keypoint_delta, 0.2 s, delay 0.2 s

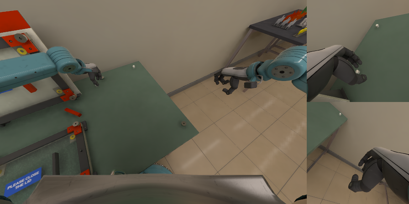R 317 361 333, 0 100 0, -31 0 95, 19, tips 17 24 106, 17 71 108, 6 44 74. L -314 406 431, 0 100 0, 13 0 -99, 32, tips 15 -23 124, 24 -71 125, 6 -70 126. Base. Head 0 55. Camera 501, 0 82 57, 100 0 0

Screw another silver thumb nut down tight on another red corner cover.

R500500500501500496498500504t500500500i500501500m500500500 L467509585499500497498500506t500500500i500500500m500500500 B500500500 E501500
